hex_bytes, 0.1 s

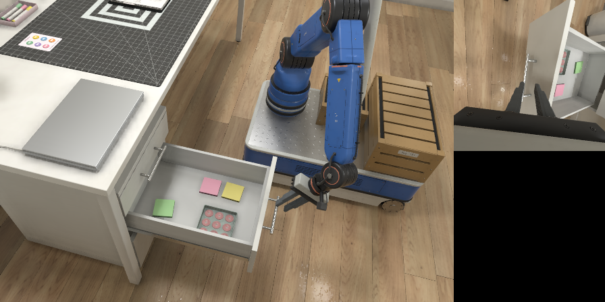R 262 1125 720, -49 86 11, -84 -50 22, 28. Camera 1247, 4 76 65, 100 -5 0

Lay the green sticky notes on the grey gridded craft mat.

8038A871A88B801800C88
